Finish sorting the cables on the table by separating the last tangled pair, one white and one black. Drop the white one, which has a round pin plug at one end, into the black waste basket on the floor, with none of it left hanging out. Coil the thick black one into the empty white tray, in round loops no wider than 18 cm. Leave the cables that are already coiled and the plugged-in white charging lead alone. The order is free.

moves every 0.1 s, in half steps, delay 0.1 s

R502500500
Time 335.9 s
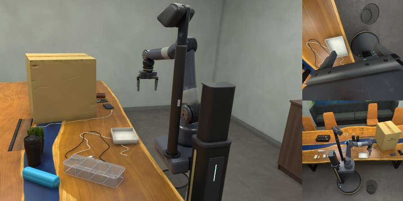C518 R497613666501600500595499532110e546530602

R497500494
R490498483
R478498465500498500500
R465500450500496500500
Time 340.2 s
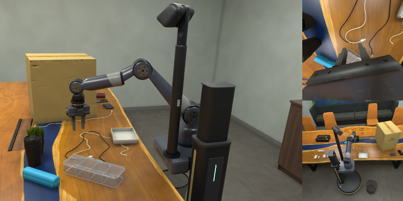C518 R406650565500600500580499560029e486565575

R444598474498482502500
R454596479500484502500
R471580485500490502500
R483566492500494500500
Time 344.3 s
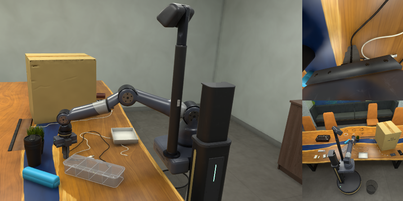C518 R394684559500600500582500558003e472594571

R498472498498556500500
R500458498500548500500
R510442503500530502500
R525432509500508502500
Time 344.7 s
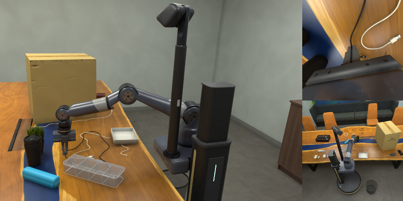C518 R393677559500600500596500528003e473592571

R544428519500488500500
R562432525500474498500
R577442530500464500500
R589458536500458500500
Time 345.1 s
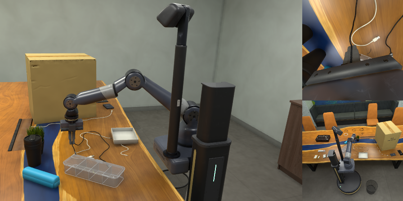C518 R406662564499600499591501542003e484568574

R600474541502454498500
R602488543502454498500
R604496543500454500500
R606498544500454500500
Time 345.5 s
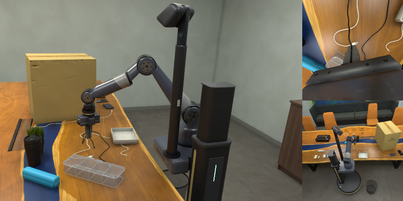C518 R427658573499600499571501570003e498551579

R608502544500452498500
R606504542500454498500
R608506544502456498500
R602510541502456500500
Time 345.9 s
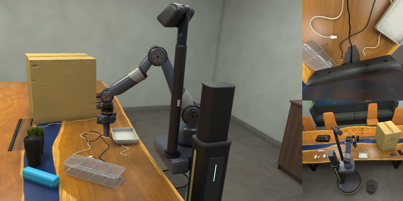C518 R450659582499600499543501590003e512541583

R591518536500458500500
R570528526500462498500
R543542511500464498500
R520554498500468500500
